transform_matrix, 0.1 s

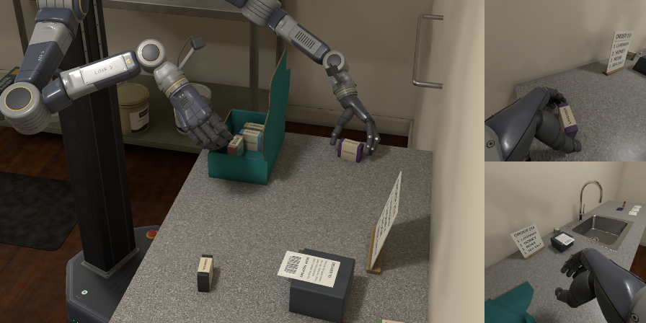R 541 -199 216, 45 45 -77, 71 -71 0, 30, tips 15 24 124, 21 70 125, 4 69 125, -13 70 121, -28 72 109. L 700 161 40, 5 -63 -78, -100 -8 0, 82, tips 15 2 125, 21 -95 125, 4 -95 125, -12 -96 122, -27 -94 107. Base. Camera 1289 -1260 1031, -45 69 -57, 84 55 0
right matrix: 0.544 0.706 0.453 0.541 0.542 -0.708 0.452 -0.199 0.640 0.000 -0.768 0.216; gripper: 0.030; thumb: 0.015 0.024 0.124; index: 0.021 0.070 0.125; middle: 0.004 0.069 0.125; ring: -0.013 0.070 0.121; little: -0.028 0.072 0.109
left matrix: 0.061 -0.997 0.046 0.700 -0.774 -0.076 -0.629 0.161 0.631 0.003 -0.776 0.040; gripper: 0.082; thumb: 0.015 0.002 0.125; index: 0.021 -0.095 0.125; middle: 0.004 -0.095 0.125; ring: -0.012 -0.096 0.122; little: -0.027 -0.094 0.107
base: 0.000 0.000 0.000

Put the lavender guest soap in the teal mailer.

right matrix: 0.544 0.706 0.454 0.541 0.543 -0.708 0.452 -0.199 0.640 0.000 -0.768 0.217; index: 0.021 0.069 0.125; ring: -0.013 0.071 0.121; little: -0.027 0.072 0.109
left matrix: 0.061 -0.997 0.046 0.700 -0.774 -0.076 -0.629 0.161 0.630 0.003 -0.776 0.040; gripper: 0.061; thumb: 0.015 -0.008 0.125; index: 0.021 -0.083 0.125; middle: 0.004 -0.083 0.125; ring: -0.012 -0.084 0.122; little: -0.028 -0.081 0.109
